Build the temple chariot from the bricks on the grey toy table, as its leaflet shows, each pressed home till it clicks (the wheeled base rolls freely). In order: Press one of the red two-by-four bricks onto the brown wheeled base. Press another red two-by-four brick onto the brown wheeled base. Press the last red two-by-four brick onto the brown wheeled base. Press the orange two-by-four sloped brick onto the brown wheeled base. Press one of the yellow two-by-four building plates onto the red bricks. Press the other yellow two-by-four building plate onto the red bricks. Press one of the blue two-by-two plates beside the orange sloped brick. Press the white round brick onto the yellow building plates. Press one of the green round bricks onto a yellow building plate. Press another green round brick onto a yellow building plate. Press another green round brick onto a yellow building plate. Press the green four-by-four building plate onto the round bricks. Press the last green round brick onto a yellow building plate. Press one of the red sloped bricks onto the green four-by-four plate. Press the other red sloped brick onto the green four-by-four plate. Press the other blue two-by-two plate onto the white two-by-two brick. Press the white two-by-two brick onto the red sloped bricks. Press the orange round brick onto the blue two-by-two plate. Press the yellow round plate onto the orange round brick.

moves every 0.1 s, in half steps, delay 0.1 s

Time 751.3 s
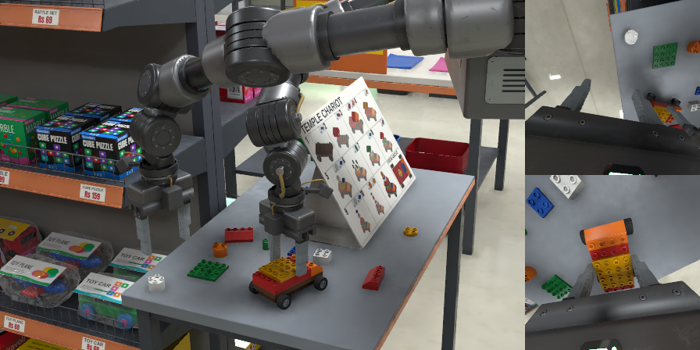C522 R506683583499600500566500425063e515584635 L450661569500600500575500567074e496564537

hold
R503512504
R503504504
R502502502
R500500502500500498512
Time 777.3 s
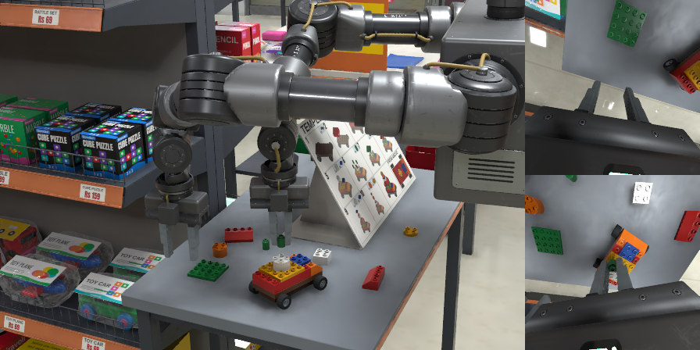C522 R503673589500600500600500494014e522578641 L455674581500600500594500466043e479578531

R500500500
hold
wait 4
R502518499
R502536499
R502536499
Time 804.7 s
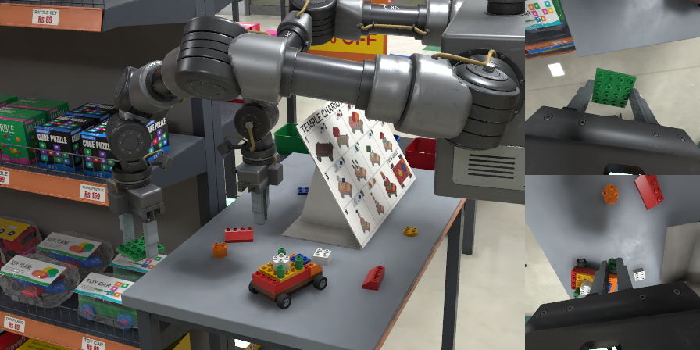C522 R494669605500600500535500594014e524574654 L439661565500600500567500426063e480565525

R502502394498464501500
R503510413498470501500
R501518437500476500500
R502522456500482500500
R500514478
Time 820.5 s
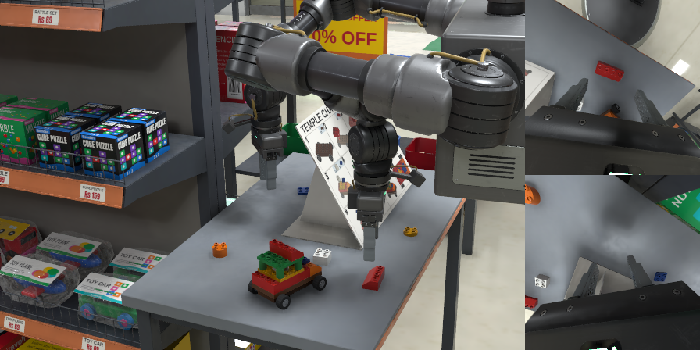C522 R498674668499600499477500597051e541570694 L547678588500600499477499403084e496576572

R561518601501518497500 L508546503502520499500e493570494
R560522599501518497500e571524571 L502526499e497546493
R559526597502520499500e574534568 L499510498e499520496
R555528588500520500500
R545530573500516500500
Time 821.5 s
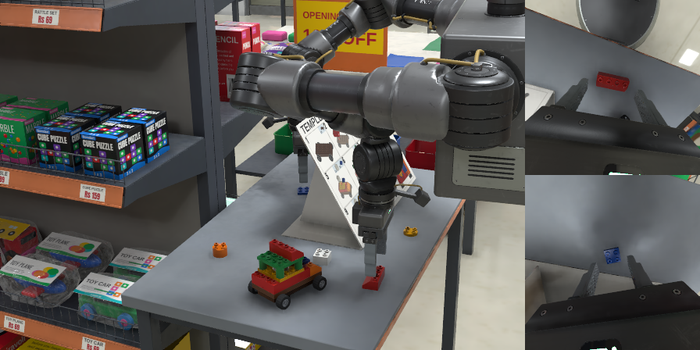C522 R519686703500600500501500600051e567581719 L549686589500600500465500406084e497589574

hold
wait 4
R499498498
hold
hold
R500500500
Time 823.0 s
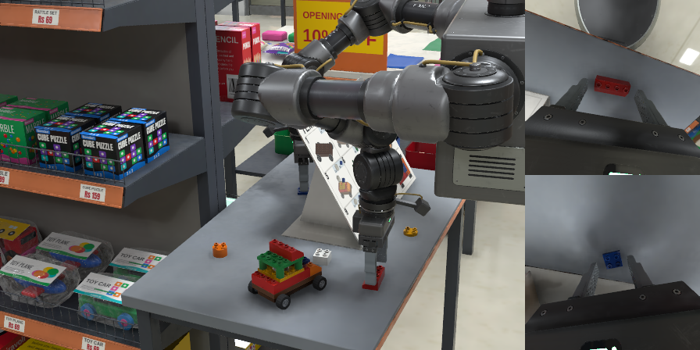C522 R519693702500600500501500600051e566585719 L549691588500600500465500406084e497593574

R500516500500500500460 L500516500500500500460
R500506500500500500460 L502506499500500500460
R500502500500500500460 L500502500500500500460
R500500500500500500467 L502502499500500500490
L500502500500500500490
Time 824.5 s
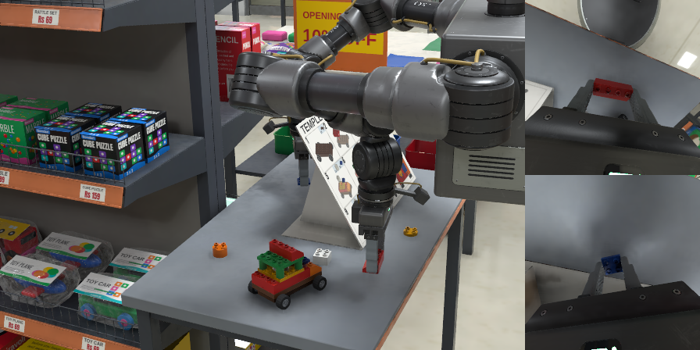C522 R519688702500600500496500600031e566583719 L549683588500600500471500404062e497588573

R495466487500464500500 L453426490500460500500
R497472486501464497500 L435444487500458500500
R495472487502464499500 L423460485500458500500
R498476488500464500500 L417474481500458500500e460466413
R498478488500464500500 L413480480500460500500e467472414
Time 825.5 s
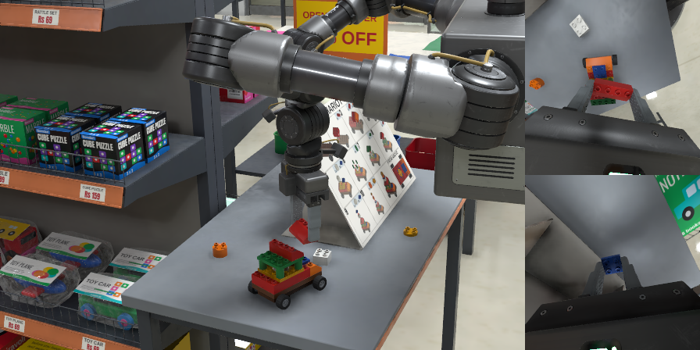C522 R518675697500600500439500579031e566573718 L512663581500600500541500409062e482566538

L437504488499460503500
L456518491499466503500
L470526494500474500500
L486520497500486500500
hold
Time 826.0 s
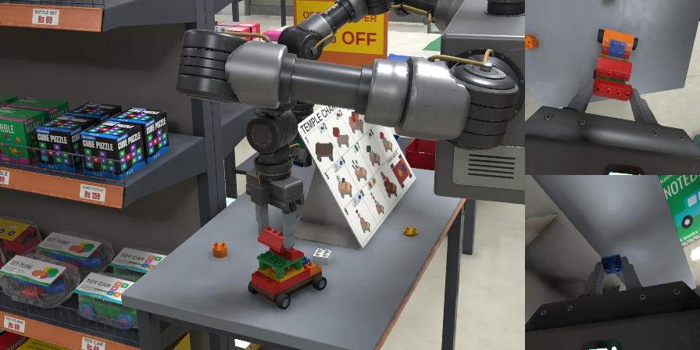C522 R518674696501600500433500575031e565572718 L500666578500600500566500424062e480568528

hold
hold
hold
hold
hold
L500506500503498497500
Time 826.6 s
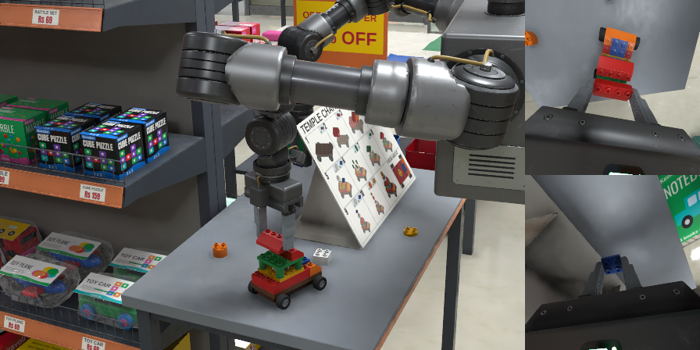C522 R518674696501600500433500575031e565572718 L500666578500600500566500425062e480569528

L499512503506498493500
L499522503
L499528503
L503524501
L503512503
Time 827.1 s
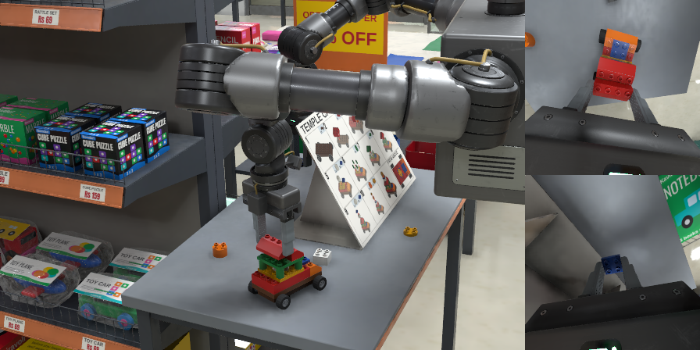C522 R518674696501600500433500575031e565572718 L500670578503600502567500426062e479573526

L503504503
L503502501
L503504501
L503508501
L500516500
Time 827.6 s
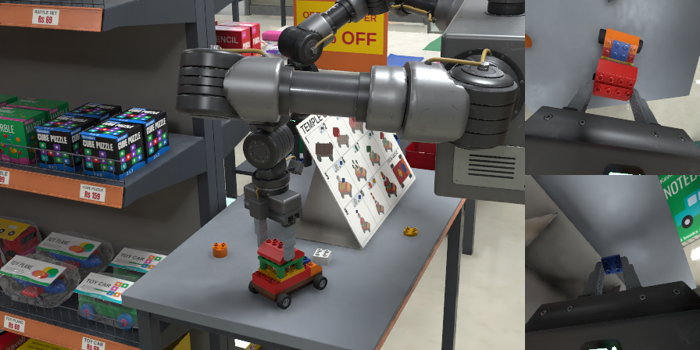C522 R518674696501600500433500575031e565572718 L500672579503600502567500425062e479575527

L500524500e500514504
R498500501 L499526498e499514503
hold
R496500500500500500500 L497520497501500497500
R497502499
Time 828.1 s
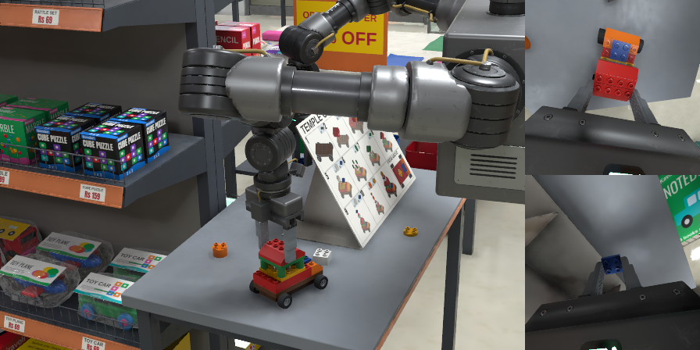C522 R518673696500600500433500575031e565572718 L501673579502600502566500425063e479575528

hold
hold
L499510498
L499504498
L499502498
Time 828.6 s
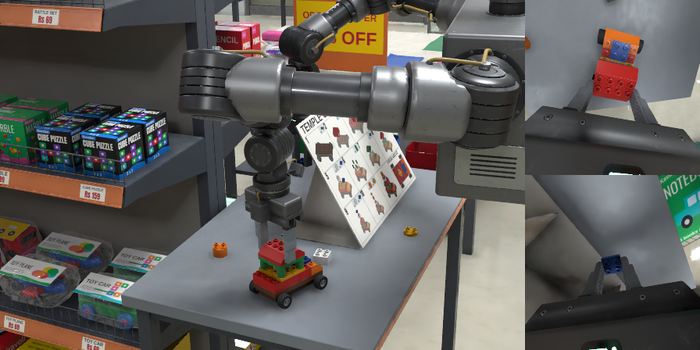C522 R518674696500600500433500575031e565572718 L501674579503600503566500425062e479575527

L499500498500500500512
L500500500
hold
hold
hold
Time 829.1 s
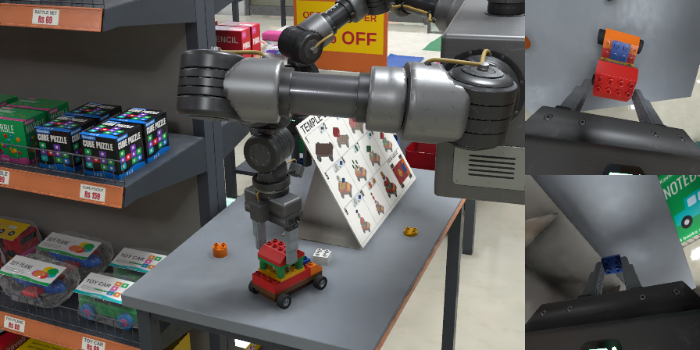C522 R518674696500600500433500575031e565572718 L500674579503600503566500425074e479575527

hold
L500472500
L505448502500504500477
L525446510500518500500
L548468518498532501500
L561494524498538501500
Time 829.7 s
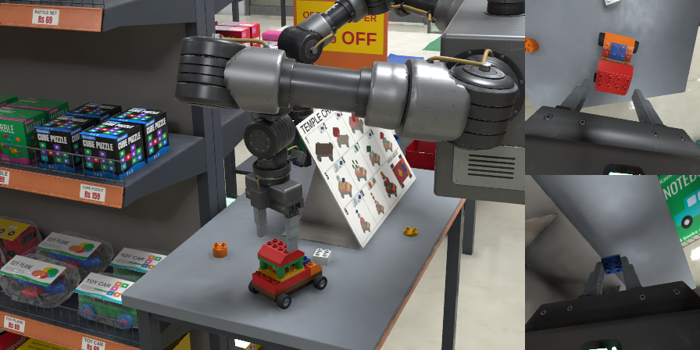C522 R518674696500600500433500575031e565572718 L502666580503600503563500422074e480570527

L565512529498540501500
L562526532500540500500
L558528538500540500500
L550530545500540500500e525520580
L541530555501538502500
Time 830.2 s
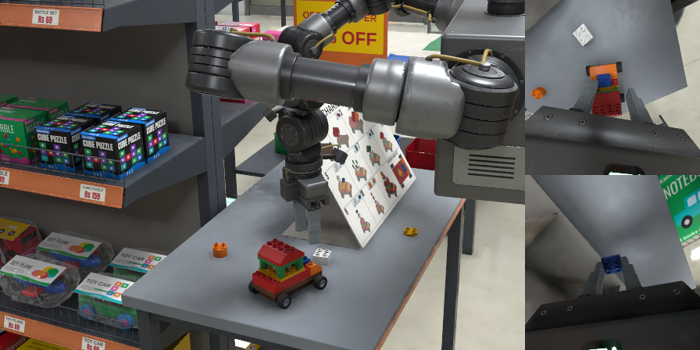C522 R518674696500600500433500575031e565572718 L517669587503600501533500406051e482572543

L528530562501538502500
L519528566501540502500
L509528563501540502500
L505530558501540502500
L504530548501538502500
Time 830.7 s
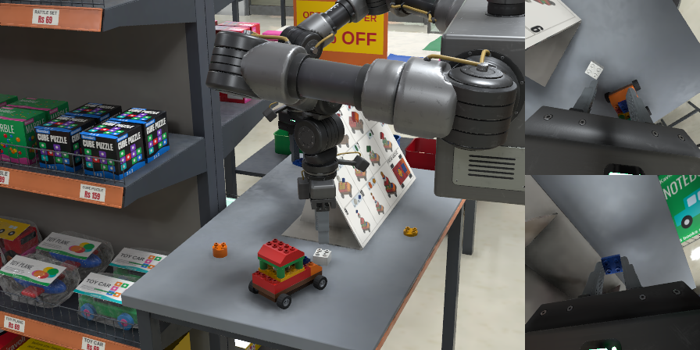C522 R518674696500600500433500575031e565572718 L524676602501600500499500400051e489577561

L504532539501538502500
L502534527501536502500
L500534517501530502500
L501524508
L501510502502506499500
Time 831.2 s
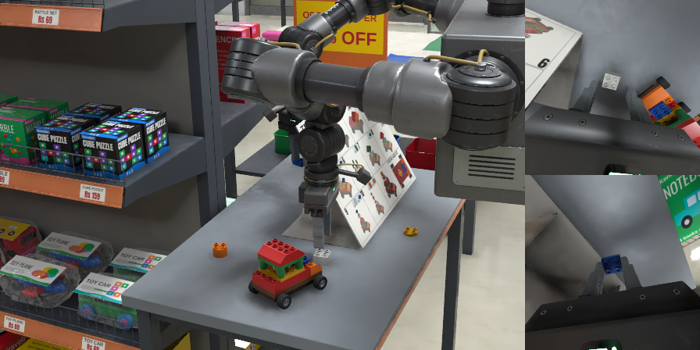C522 R518674696500600500433500575031e565572718 L525684611500600500468500405051e494582570

hold
L500498500500500500500
hold
L500500500
hold
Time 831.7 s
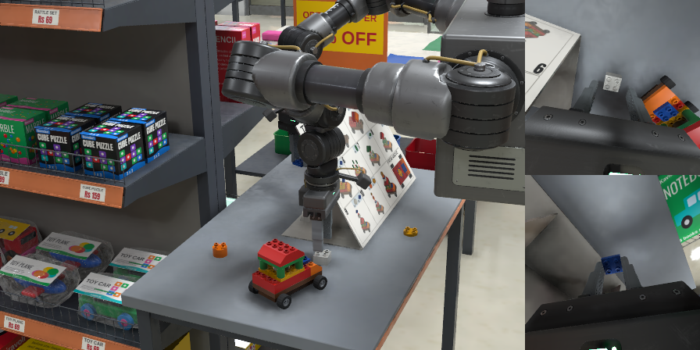C522 R518674696500600500433500575031e565572718 L525686612500600500465500406051e494583570

hold
hold
L500518500
L498536501
L498542501
L498536501500500500460
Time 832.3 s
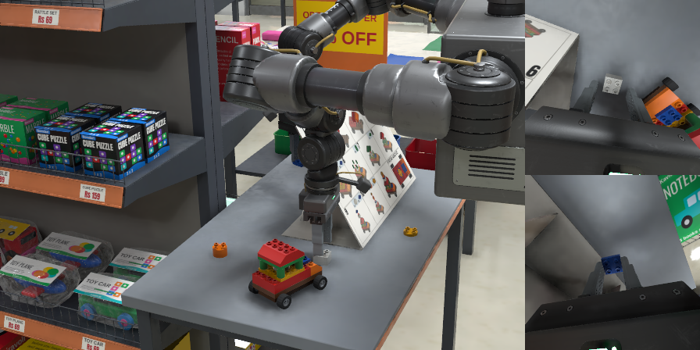C522 R518674696500600500433500575031e565572718 L525689612500600500465500406051e495586571

L500522500500500500460
L502512499500500500460
L500504500500500500460
L500502500500500500467
hold
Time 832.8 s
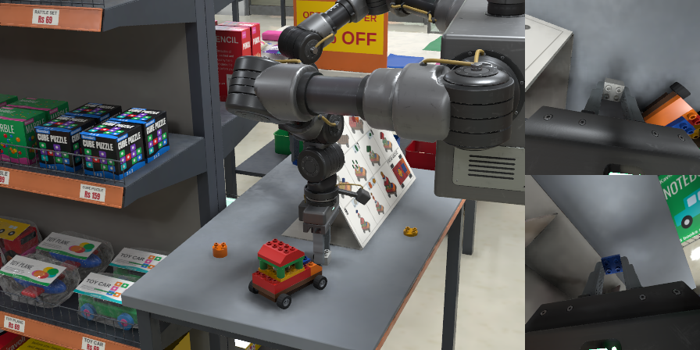C522 R518674696500600500433500575031e565572718 L524694612500600500465500406031e495590571

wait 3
L500474500
L500446496500496500500
L498430484500484500500
L498432468500470500500
L498442451500462500500
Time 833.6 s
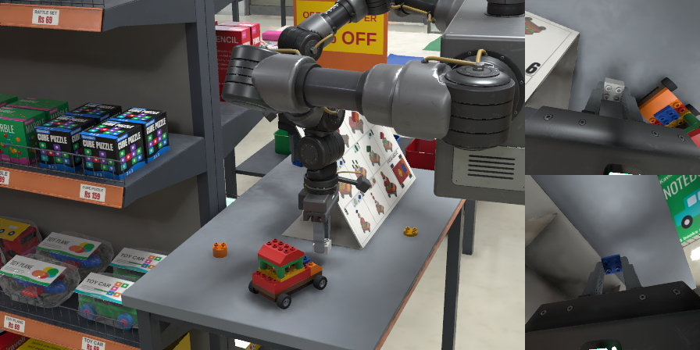C522 R518674696500600500433500575031e565572718 L524686611500600500469500405030e494583569

L497452443500460500500
L494462436500460500500
L492464435500460500500
L482464436500460500500
L471462442499460498500e481462439
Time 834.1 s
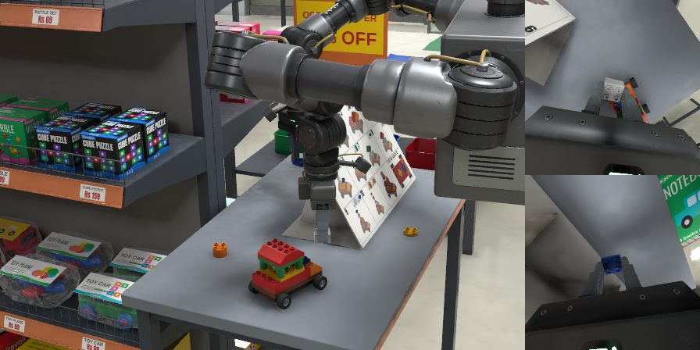C522 R518674696500600500433500575031e565572718 L523674597500600501503501400030e487575557

L462462451499460498500e481462434
L452464459498462501500
L447468467498462501500
L445472474500460500500
L449480479500460500500
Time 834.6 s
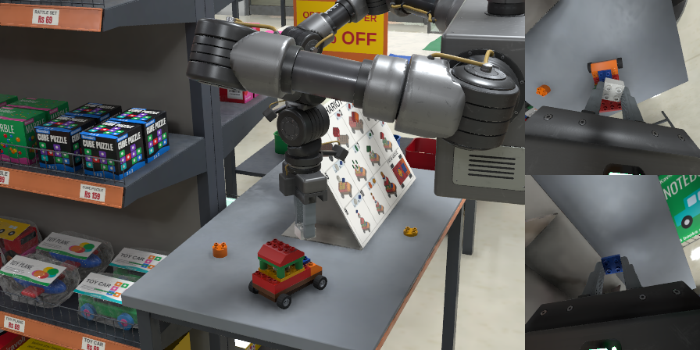C522 R518674696500600500433500575031e565572718 L513665585500600500537500407030e483567541

L454492481500462500500
L464508486500464500500
L475520490500470500500
L487518494500482500500
L495508498
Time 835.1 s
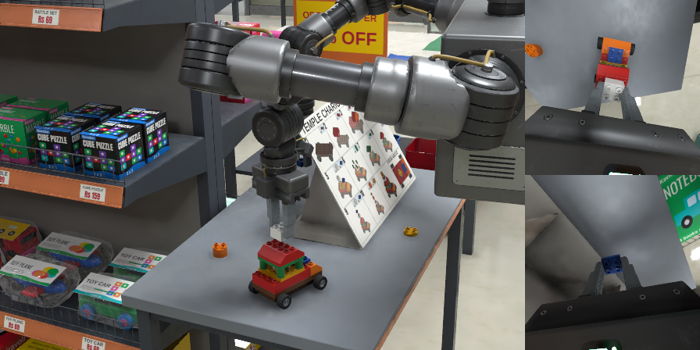C522 R518674696500600500433500575031e565572718 L503664581500600500564500423030e480567531

hold
hold
hold
hold
hold
L501504502
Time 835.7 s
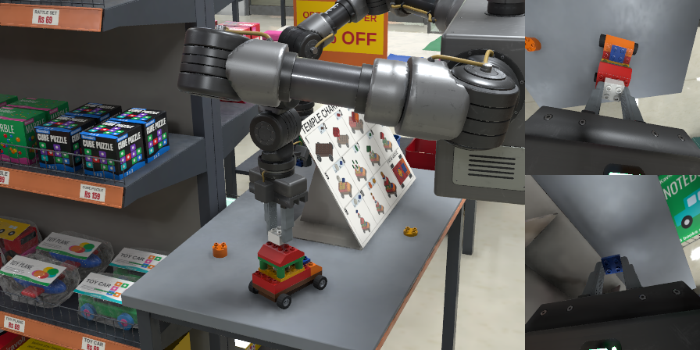C522 R518674696500600500433500575031e565572718 L502665581500600500567500425030e480568531

L503510501
L503512501
L500510500
L500508500
L500508500
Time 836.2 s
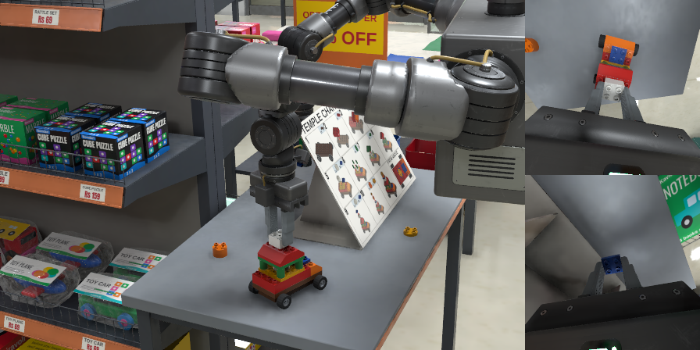C522 R518674696500600500433500575031e565572718 L502667581500600500566500425030e480570532

L500514500
L500518500
L500518500
hold
hold
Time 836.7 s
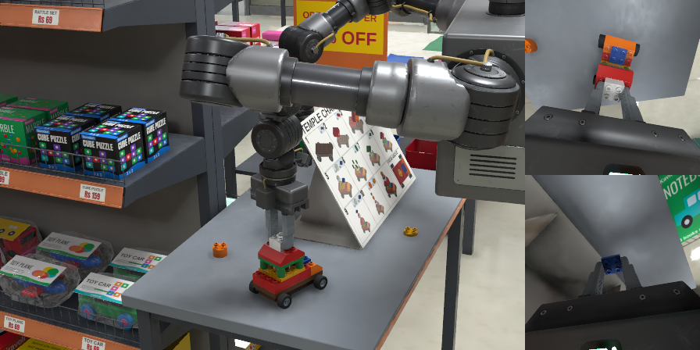C522 R518674696500600500433500575031e565572718 L503669581500600500566500425030e480571532

L499508498
L499502498
hold
L500500500500502500512
hold
